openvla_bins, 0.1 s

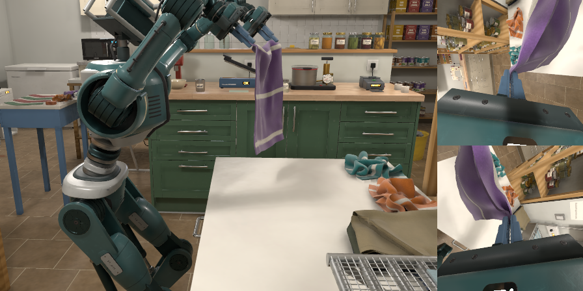R 99 -327 1256, 74 67 3, 59 -63 -50, 4. L 199 -379 1442, 66 74 -14, -60 63 50, 4. Base. Camera 1312, 0 -96 -28

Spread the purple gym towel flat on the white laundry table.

128 128 128 128 128 128 0 128 128 128 128 128 128 3 128 128 128
